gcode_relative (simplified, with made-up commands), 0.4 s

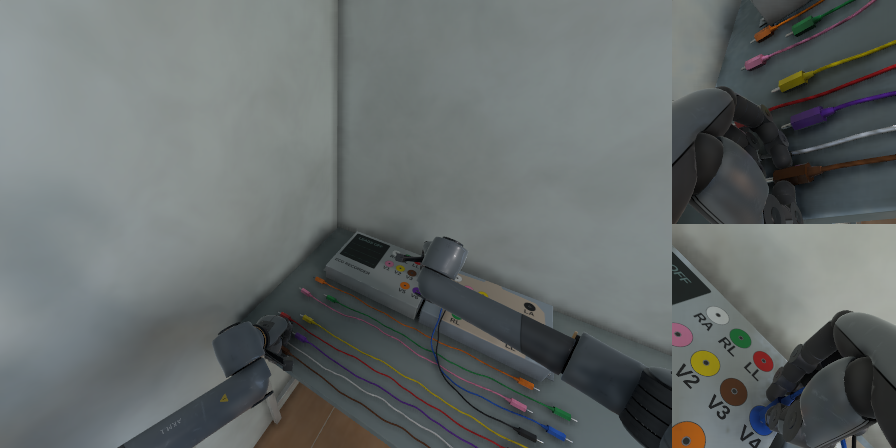R 688 -234 90, 13 -4 -99, 95 -30 14, 1, tips 17 39 123, 24 57 125, 6 56 124, -14 43 56. L 495 152 2, 1 -1 -100, -99 15 -1, 1, tips 17 -34 108, 25 -60 109, 6 -44 75, -13 -40 67. Base. Camera 135 3 668, 80 2 -60, 3 -100 0

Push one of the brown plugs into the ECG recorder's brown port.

T1 G91 G1 X0.2 Y0.1 Z-14.3 A0.0 B0.0 C0.0 S0.0
T1 M100 (thumb) 0.5 1.0 -0.5
T2 G91 G1 X0.1 Y-0.2 Z-0.1 A0.0 B0.0 C0.0 S0.0
T2 M100 (thumb) -0.1 -1.6 -1.3
T2 M100 (index) -0.5 4.1 -1.7
T2 M100 (middle) 0.0 0.0 -3.1
T2 M100 (ring) 0.0 -0.3 -2.4
